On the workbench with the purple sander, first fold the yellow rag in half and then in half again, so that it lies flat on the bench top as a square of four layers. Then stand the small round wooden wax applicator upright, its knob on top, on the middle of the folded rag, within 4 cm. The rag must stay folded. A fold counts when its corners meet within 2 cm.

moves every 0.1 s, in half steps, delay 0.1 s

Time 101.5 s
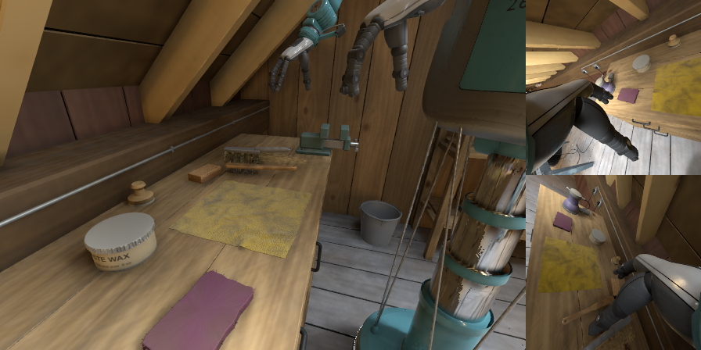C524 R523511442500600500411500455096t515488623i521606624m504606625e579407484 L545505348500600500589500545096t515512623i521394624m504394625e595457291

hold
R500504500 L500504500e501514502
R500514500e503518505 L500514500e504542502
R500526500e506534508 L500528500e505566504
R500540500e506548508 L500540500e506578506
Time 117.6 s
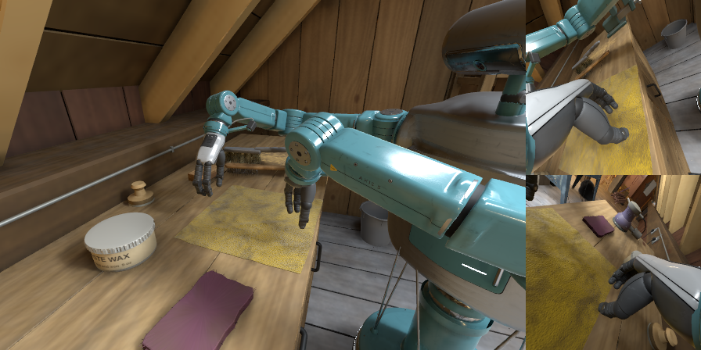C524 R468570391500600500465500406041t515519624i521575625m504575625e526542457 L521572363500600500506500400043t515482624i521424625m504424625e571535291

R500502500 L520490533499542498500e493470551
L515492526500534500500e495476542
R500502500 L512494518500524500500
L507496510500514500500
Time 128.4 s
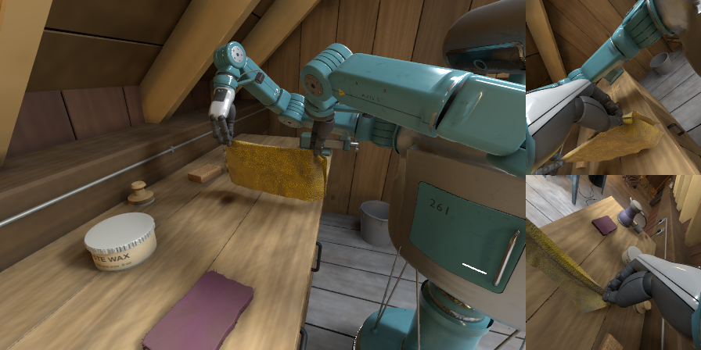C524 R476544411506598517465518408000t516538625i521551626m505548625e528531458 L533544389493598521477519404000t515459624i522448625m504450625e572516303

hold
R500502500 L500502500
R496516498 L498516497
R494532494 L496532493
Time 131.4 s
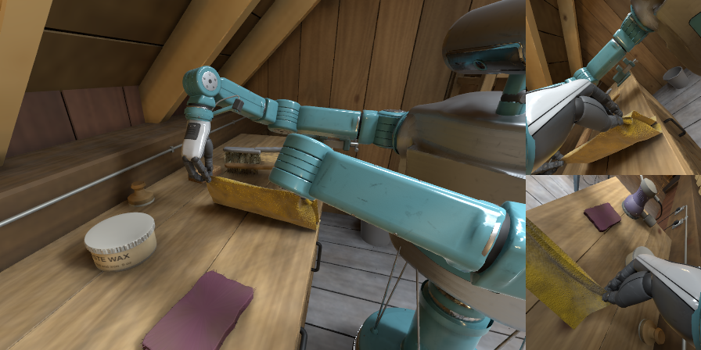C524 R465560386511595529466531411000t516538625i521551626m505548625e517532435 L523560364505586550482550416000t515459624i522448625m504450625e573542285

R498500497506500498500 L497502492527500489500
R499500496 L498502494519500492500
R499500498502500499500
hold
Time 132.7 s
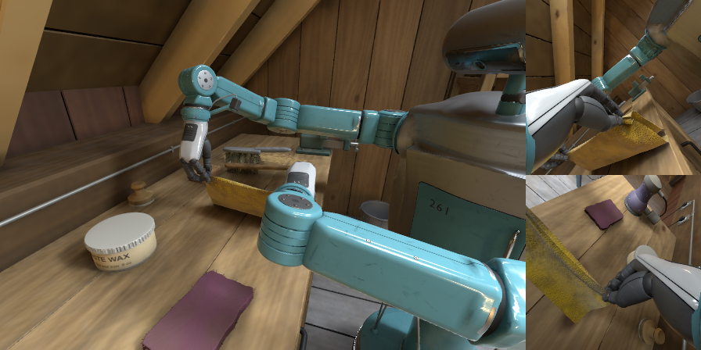C524 R465560386512594532466535412000t516538625i521551626m505548625e516531432 L520560359512572569487570430000t515458624i522448625m504450625e573550285

hold
hold
hold
R498506494 L496506491504500499500
R495512486 L491514480508500497500e499506503
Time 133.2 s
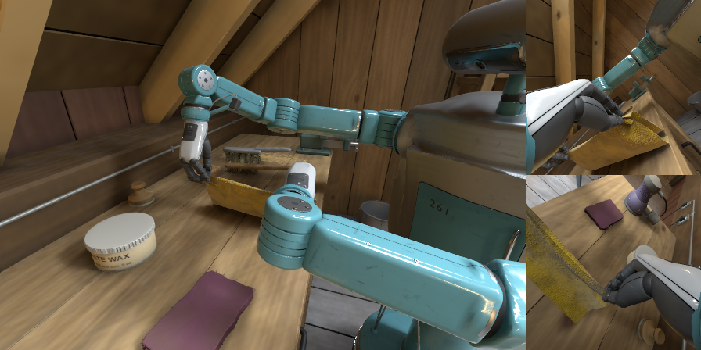C524 R465560386512594532466535412000t516538625i521551626m505548625e516531432 L520560359512571569487570430000t515458624i522448625m504450625e574551285

R493516483 L488518475511500495500e499508506
R493516483 L489518473511500495500e500512510
R493516483 L490520475509500496500e498512516
R494518480 L489520473508500497500e497508517
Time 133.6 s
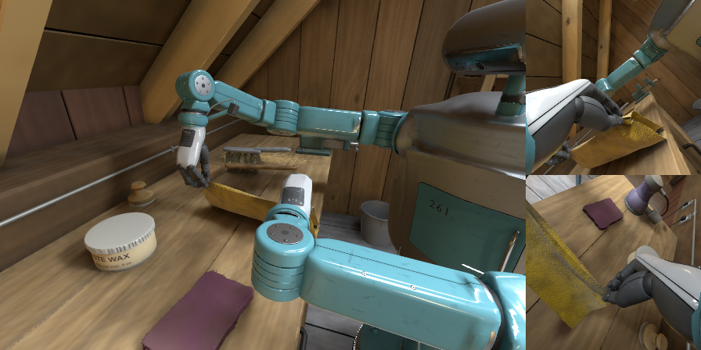C524 R463563382512594532466535412000t516538625i521551626m505548625e516532429 L518563353514565575490576436000t515458624i522448625m504450625e573553287

R493520478498500501500 L489522473506500498500e495504521
R491520480 L490520475504500499500e491500523
R493516483498500501500 L492518477502500499500
R494514485498500501500 L492516481
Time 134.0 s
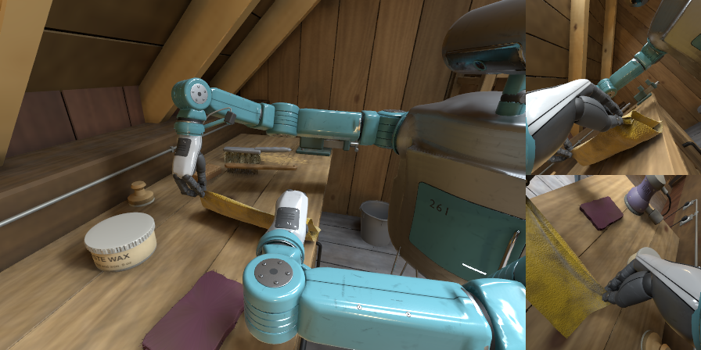C524 R462567378512594532466534412000t516538625i521551626m505548625e515534425 L516568348515561577491579439000t515458624i522448625m504450625e572553292

R496510491 L495508489500500500500
hold
hold
L500500500
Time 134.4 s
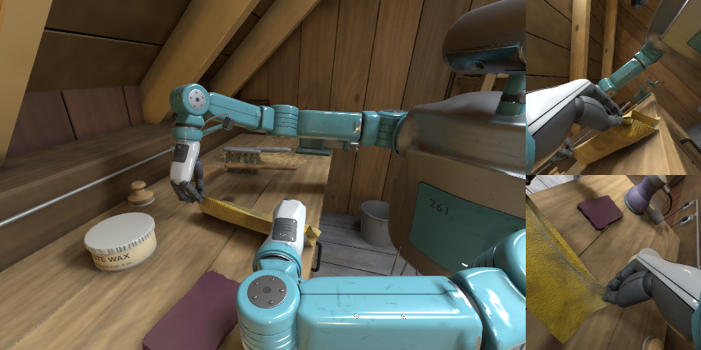C524 R461569376512594531466533412000t516538625i521551626m505548625e515535424 L515569346515561578491579439000t515458624i522448625m504450625e571552295

hold
R500502500 L499502498
R498512497498500501500 L498512494491500504500
R496524491497500502500 L498522489478500507500
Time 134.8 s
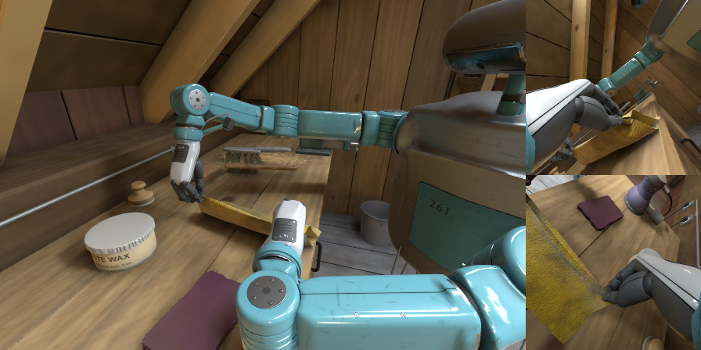C524 R461570376512594531466533412000t516538625i521551626m505548625e515535425 L515570346514563576490577437000t515458624i522448625m504450625e571551295

R497530488494500502500 L497526485469500511500
R498530489494500502500 L495526486467500512500
R498526494 L496524491466500514500
R498524494497500502500 L499522496466500514500
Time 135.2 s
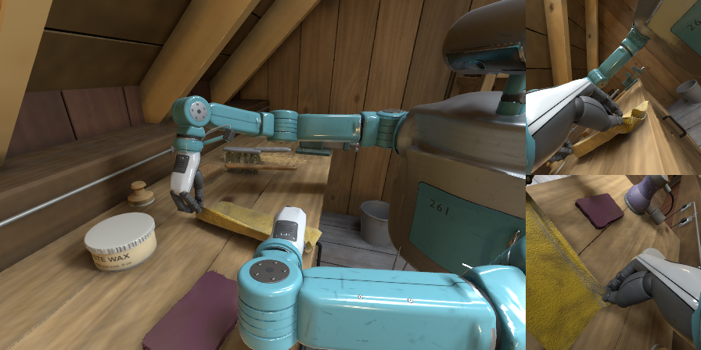C524 R460576373510596527466529411000t516538625i521551626m505548625e515539425 L514577342508580559484559421000t515458624i522448625m504450626e572549290

R499524496494500502500 L501520497466500514500
R499522498494500502500 L501518497467500512500e505476475
R499520498 L500516500471500510500
R501516497497500502500 L502514499475500510500
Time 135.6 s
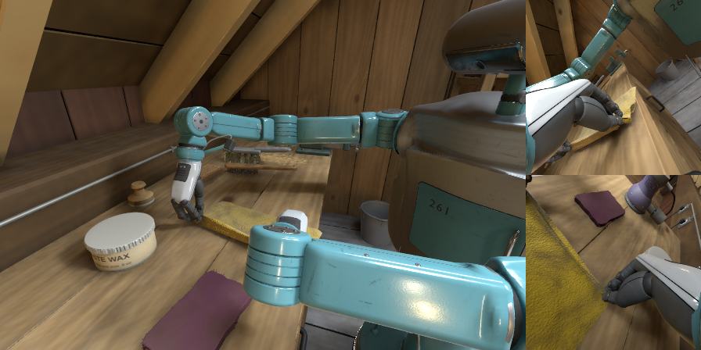C524 R460581372509597524465526410000t516538625i521551626m505548625e515542427 L514581341500593538480537409000t515458624i522448625m504450626e573545285

hold
R498504501 L500502500
L500502500498500501500
hold
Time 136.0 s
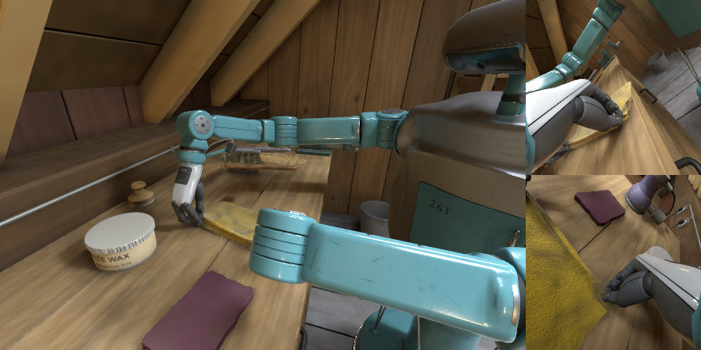C524 R460582372509597523465525410000t516538625i521551626m505548625e516543428 L514582341498595532478531407000t515458624i522448625m504450626e573544284

hold
hold
R498500497t501522491 L498500497t502481492i498511495
R497500495t500513495i499494497m499502499 L496500493t501490496i499503498m500500498
R496500493t499494499i500511501m499514501 L496500493t500509499i499488500m500486500
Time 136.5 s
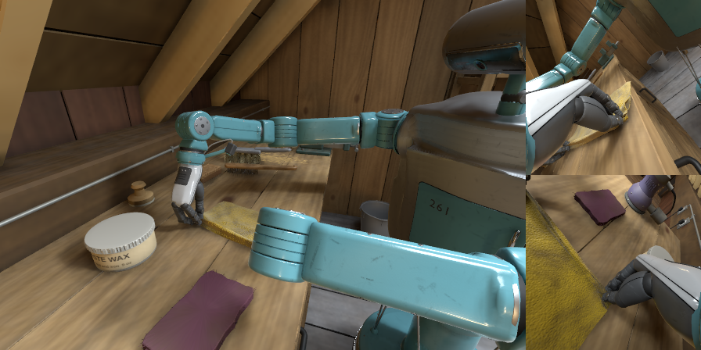C524 R460582372509597523465525410000t516538625i521551626m505548625e515543427 L513582341497595532478530407000t515458624i522448625m504450626e573544284

R496500493t499481500i500517500m499525501 L496500493t500522500i500479500m500477500
R497498492t499478500i500521500m500520500 L496500493t500525501i500479501m500482500
R497496492t499485500i500516499m500514500 L497496495t500516501i500487501m500487500
R499478498e499482498 L499480498t500512501i500496500m500495500
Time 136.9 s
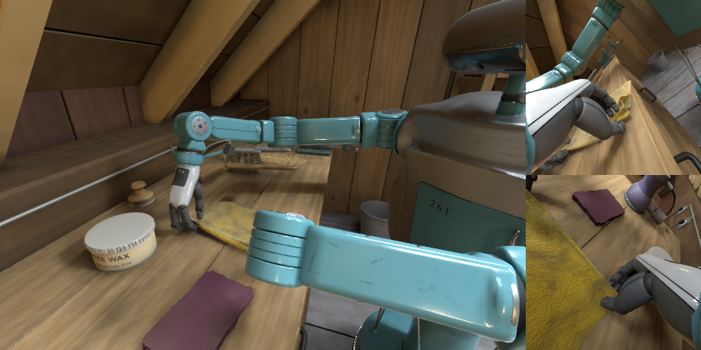C524 R459582370509597523465525410034t515521625i521570626m504571625e515542425 L513582339497595532478530407032t515474624i521427625m504429625e573543285

R504460507500502500500 L504460499500498500500t500510501
R517450510499516503500 L515444490499492498500t500503500
R528454505498532504500 L524444474498484497500t500499500
R531470503497542507500 L527456458498478497500e538474421
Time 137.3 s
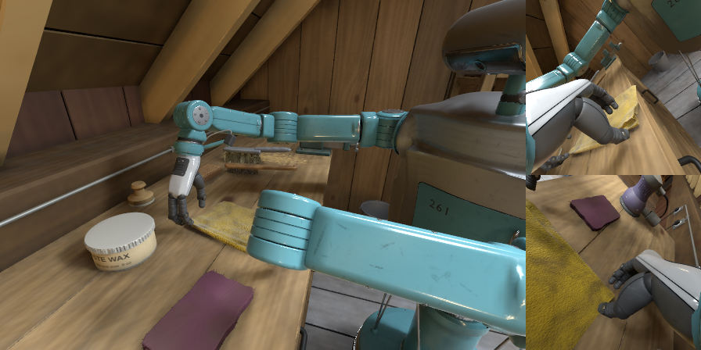C524 R461574371509597522458524413042t515518624i521575625m504575626e516538430 L514573338497595531482530406044t515484625i521425625m504425625e576539277

R534486501497548507500 L529468449498476497500t500498500e547476420
R536494500497552507500 L529476447498476497500e547482427
R536496500497552507500 L528478445497476495500e552484434
R536496500497552507500 L528478445498476494500e553482440
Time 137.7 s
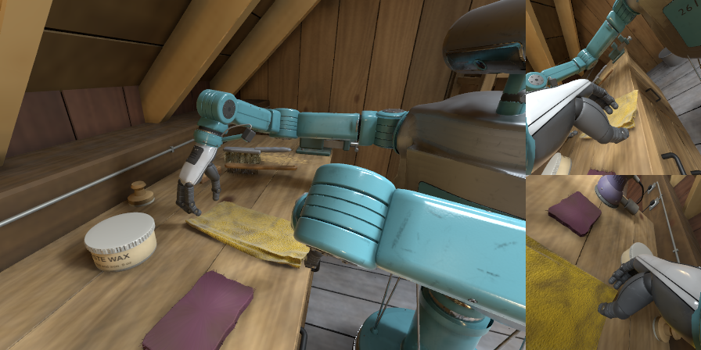C524 R469571371511598517428519433042t515518624i521575625m504575626e518538439 L520566327494596528500528404042t515482625i521425625m504425625e586534261

R536494500496552508500 L528476445498476497500
R536494500496550508500 L529476447498476497500
R536496500497550507500 L528476445497474495500
R535496498497552507500 L528478445497474495500
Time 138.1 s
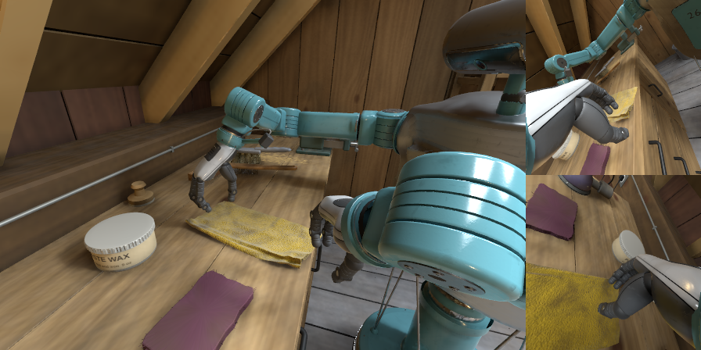C524 R476570371510599510408513464042t515518624i521575625m504575626e519538441 L526561315491597525519526405042t515482625i521425625m504425625e597530250

R535494498497552507500 L528478445497476495500
R536494500497552507500e493490483 L528476445497476495500e556476469
R538496499497552507500e494480480 L528476445497476495500e557474471
R538494499497550507500e494472477 L529476447496476498500e557480474
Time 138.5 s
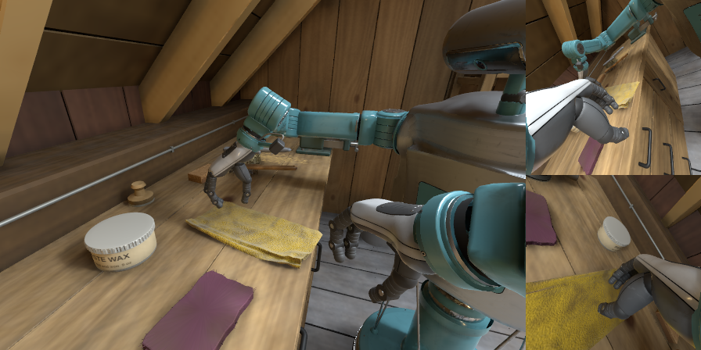C524 R484569371507600505400507501042t515518624i521575625m504575626e518536438 L532556303491597520537522410042t515482625i521425625m504425625e609526243

R535494498497550507500e495464475 L529478447496476498500e555484477
R533496499497548507500e495460472 L526478449497476495500e551486482
R531496499497544507500e498462472 L522480454497480495500e543488485
R524496500499534506500e499472477 L519486463498484497500e537488490
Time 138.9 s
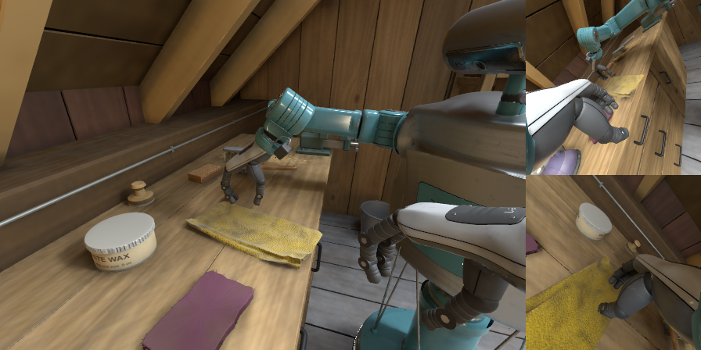C524 R491568370502600501407502536042t515518624i521575625m504575626e517528433 L538551291490598516553519418042t515482625i521425625m504425625e620523238

R517496500499526503500e499476481 L514490474499488498500e525492495
R510500500e500484490 L507494486e512498497
R502500499500504500500 Le500500500
hold
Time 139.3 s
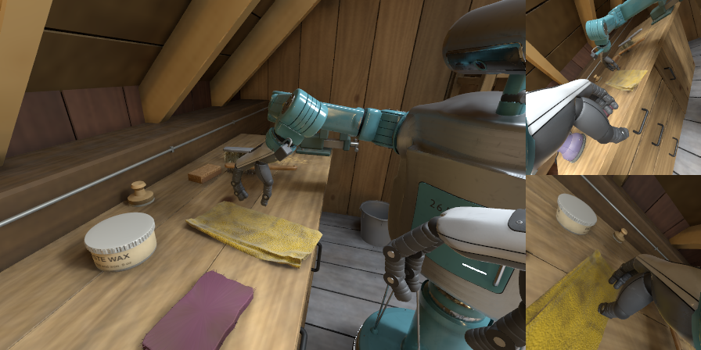C524 R495567370500600500413500550042t515518624i521575625m504575626e517525430 L541550286490598515559518421042t515482625i521425625m504425625e624522237

R500500500
R502504499
R501518497e500498500
R501532494500502500500e499496496
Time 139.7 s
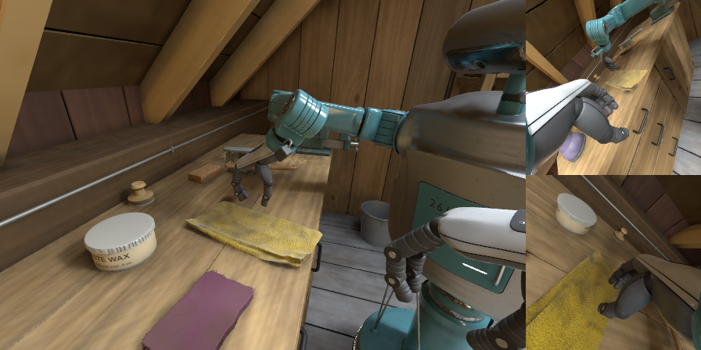C524 R495568370500600500413500550042t515518624i521575625m504575626e517524430 L541550286490598515559518421042t515482625i521425625m504425625e623522238

R500544493e499498491
R500552493499502498500e499500491
R501550497e500496493
R501542497e500494493
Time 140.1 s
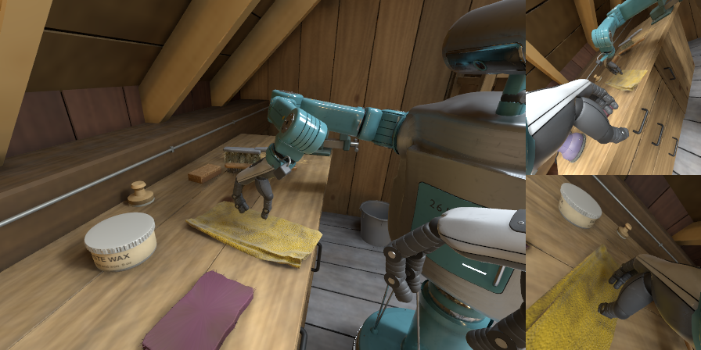C524 R495578369501600500414501552042t515518624i521575625m504575626e517524428 L541549287490598515559518421042t515482625i521425625m504425625e623522237

R499532498e499500496
R500522500e499506498
R501512502e499504496
R501506502
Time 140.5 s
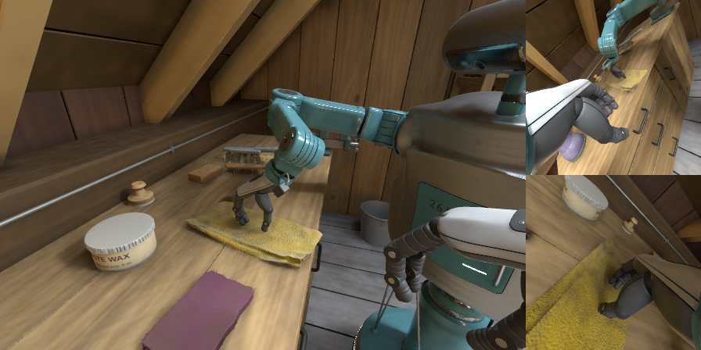C524 R495583369501600500414501551042t515518624i521575625m504575625e517524428 L541549287490598515559518421042t515482625i521425625m504425625e623522238

hold
hold
R499506498t500504500i500498500m500497500
R498506497t500506500i500496500m500495500
R498506497i500496500
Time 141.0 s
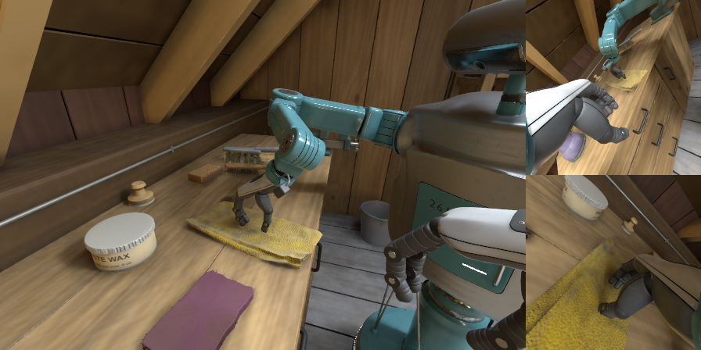C524 R494583368500600500414500551040t515519624i521574625m504574625e517524427 L541550287490598515559518421042t515482625i521425625m504425625e623522237

Rt501505500i500496500m500495500
Rt501505500i500496500m500495500
Rt501505500i500496500
Rt501505500i500496500m500495500
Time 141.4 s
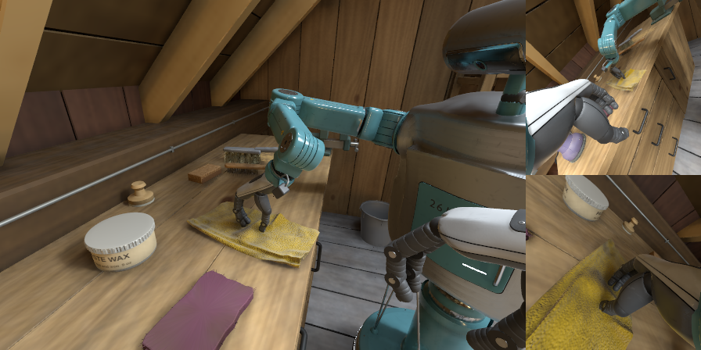C524 R494583368501600500414501551029t515524625i521570625m504567625e516524427 L541550287490598515559518421042t515482625i521425625m504425625e623522237

Rt500505500i500496500m500496500
Rt500506500i500496500m500495500
Ri500496500m500495500
Rt500506499i500496500m500495500
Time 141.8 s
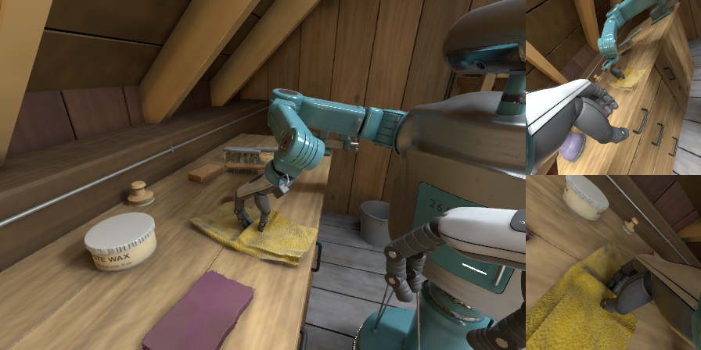C524 R494583368501600499414501551020t515528625i521565625m505562625e516524427 L541550287490598515559518421042t515482625i521425625m504425625e623522237

Rt500506499i500496500m500495500
Rt500506500i500496500m500495500
Ri500496500m500495500
Rt500504500i500496500m500495500
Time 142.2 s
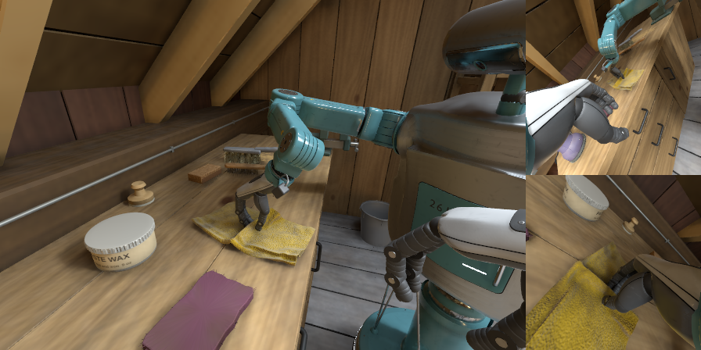C524 R494583368501600499414501551009t515534625i521560625m505556625e516524427 L541550287490598515559518421042t515482625i521425625m504425625e623522237

Rt500506500i500496500m500495500
Rt500506499i500496500m500495500
Rt500503499i500496500m500495499
Rt500501499i500495500m500494499
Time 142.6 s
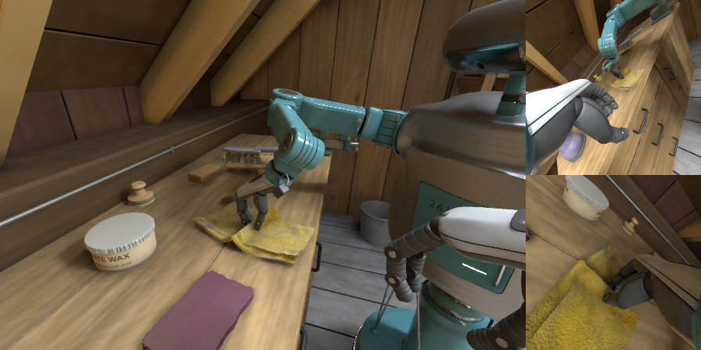C524 R494583368501600499414501551002t515537625i521555625m505552626e516524427 L541550287490598515559518421042t515482625i521425625m504425625e623522237

R500504500i500495500m500499500
R502492499i500494499
R505474497498500497500m500499500e506474501
R511448495497500495500t501509498i500495498m500496498e511454502
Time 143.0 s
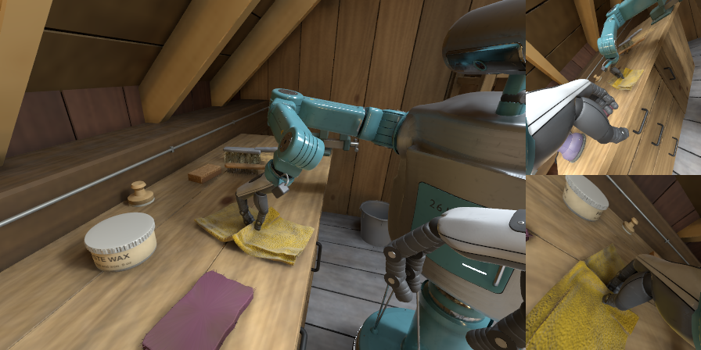C524 R494582368501600499414501551001t515535625i521551626m504551626e517522427 L541550287490598515559518421042t515482625i521425625m504425625e623522237

R518430490494500492500t502515496i499493497m500494497e514444500
R526426485494500487500t502519493i499490495m500493496e518444498 L500500500
R530426480493500486500e521440495
R536424478492500484500e523442494
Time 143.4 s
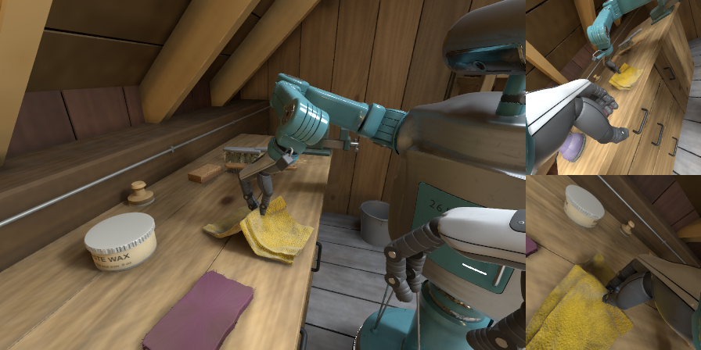C524 R499568365509600495415510551000t515537625i521551625m504550626e521510427 L540550286490598515559518421042t515482625i521425625m504425625e623522237

R539426479492500484500e520454494
R536430478490500485500e522456493
R533434478491500487500e522458493
R529444483493500490500e516470492
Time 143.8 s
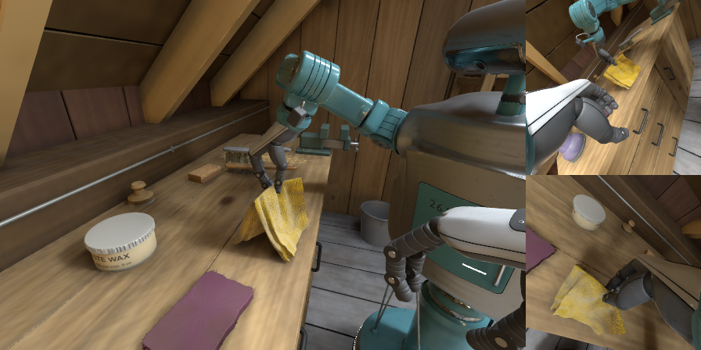C524 R507552360519597488417522550000t515537624i522551625m504549625e525500426 L540550286490598515559518421042t515482625i521425625m504425625e623522238

R521460488496500491500e509484492
R510480493
hold
hold
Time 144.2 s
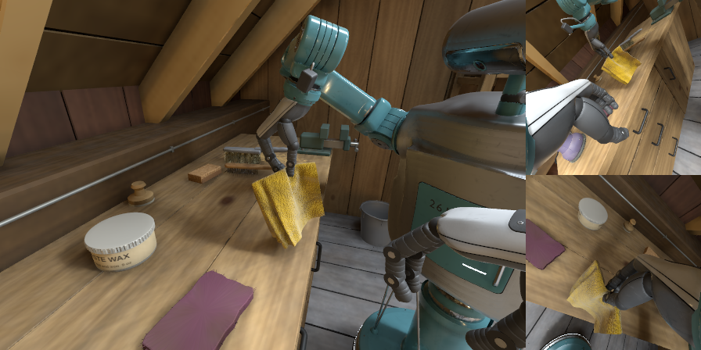C524 R511545358524596486418528550000t515537624i522551625m504549625e527497424 L540550287490598515559518421042t515482625i521425625m504425625e623522238

hold
hold
hold
hold
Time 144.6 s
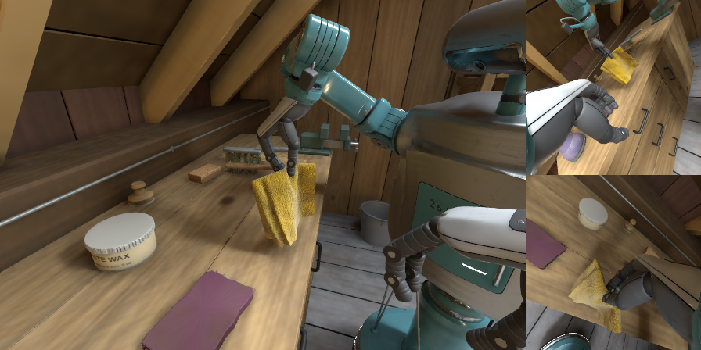C524 R511545358524596486418528550000t515537624i522551625m504549625e527497424 L541549287490598515559518421042t515482625i521425625m504425625e623522238

hold
hold
hold
hold
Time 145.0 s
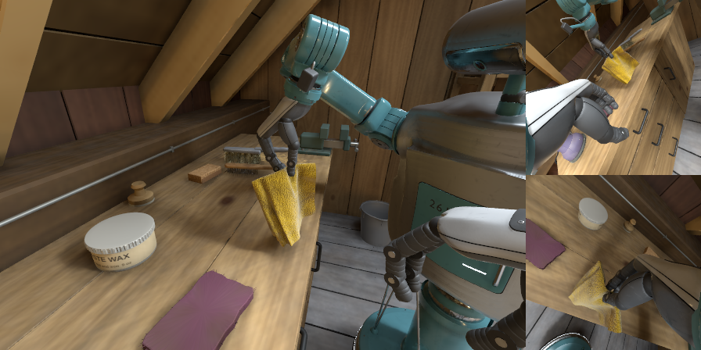C524 R511545358524596486418528550000t515537624i522551625m504549625e527497425 L541549287490598515559518421042t515482625i521425625m504425625e623522238

hold
hold
hold
hold
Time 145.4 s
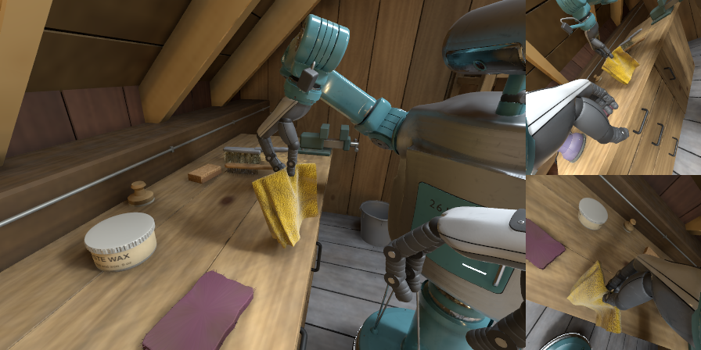C524 R511545358524596486418528550000t515537624i522551625m504549625e527497425 L541549287490598515559518421042t515482625i521425625m504425625e623522238

hold
hold
hold
hold
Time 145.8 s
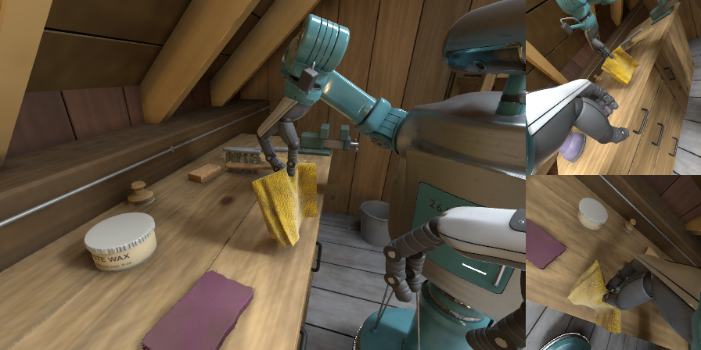C524 R511545358524596486418528550000t515537624i522551625m504549625e527497425 L541549287490598515559518421042t515482625i521425625m504425625e623522238

hold
hold
hold
hold
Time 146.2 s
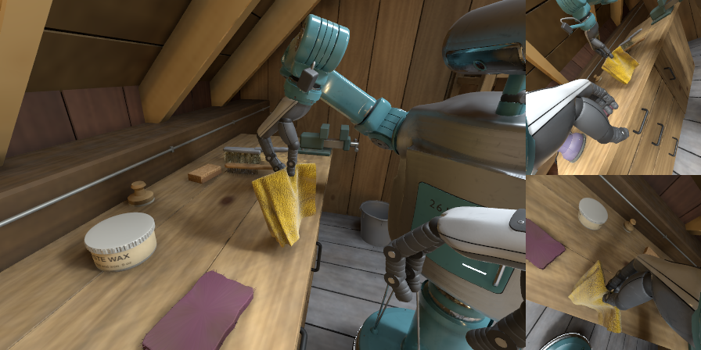C524 R511545358524596486418528550000t515537624i522551625m504549625e527497425 L541549287490598515559518421042t515482625i521425625m504425625e623522238

hold
hold
hold
hold
